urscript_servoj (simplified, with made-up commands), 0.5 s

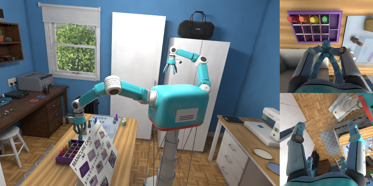R joints 131 53 -87 83 -48 104 151, 394 -141 524, 0 0 -100, 0 100 0, 126, tips 0 -73 123, 72 0 123, 0 72 123, -72 0 123. L joints 62 134 -115 92 -56 52 -28, 70 736 162, 0 1 -100, 94 34 0, 11, tips 0 12 122, 12 0 123, 0 -12 123, -12 0 123. Torso joints 564. Base. Camera -978 747 824, 87 -37 -33, -36 -93 8
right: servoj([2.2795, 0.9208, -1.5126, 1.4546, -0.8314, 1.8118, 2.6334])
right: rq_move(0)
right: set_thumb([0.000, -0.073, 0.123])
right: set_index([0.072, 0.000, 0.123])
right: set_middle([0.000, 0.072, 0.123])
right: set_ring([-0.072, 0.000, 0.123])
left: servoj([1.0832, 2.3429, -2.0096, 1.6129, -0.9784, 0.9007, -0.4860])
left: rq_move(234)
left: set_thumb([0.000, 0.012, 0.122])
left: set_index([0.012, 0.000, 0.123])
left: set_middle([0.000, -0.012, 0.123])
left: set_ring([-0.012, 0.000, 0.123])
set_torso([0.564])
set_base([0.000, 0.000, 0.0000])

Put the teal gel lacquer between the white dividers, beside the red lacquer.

right: servoj([2.2788, 0.9229, -1.5127, 1.4559, -0.8320, 1.8117, 2.6325])
left: servoj([1.2740, 2.2516, -2.3737, 1.1943, -0.6972, 0.9679, -0.9197])
left: rq_move(255)
left: set_thumb([0.000, 0.003, 0.118])
left: set_index([-0.004, 0.000, 0.114])
left: set_middle([0.000, 0.003, 0.114])
left: set_ring([0.005, 0.000, 0.114])
set_base([0.000, 0.000, 0.0001])
